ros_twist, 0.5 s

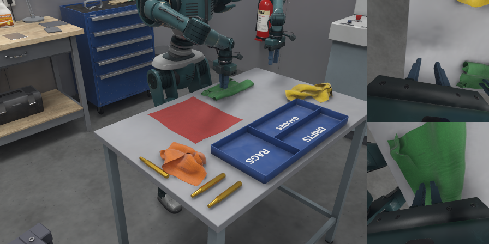R 267 18 16, -2 1 -100, 100 0 -2, 14. L 344 297 92, 1 0 -100, 0 -100 0, 33. Base. Camera 1262 -1114 665, -66 57 -49, 66 75 -2

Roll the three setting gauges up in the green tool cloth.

right_twist: {linear: {x: -0.016, y: 0.000, z: -0.004}, angular: {x: 0.00, y: 0.00, z: 0.00}}
right_gripper: {position: 0.033}
left_twist: {linear: {x: 0.000, y: 0.000, z: 0.000}, angular: {x: 0.00, y: 0.00, z: 0.00}}
left_gripper: {position: 0.033}
cmd_vel: {linear: {x: 0.000, y: 0.000}, angular: {z: 0.000}}
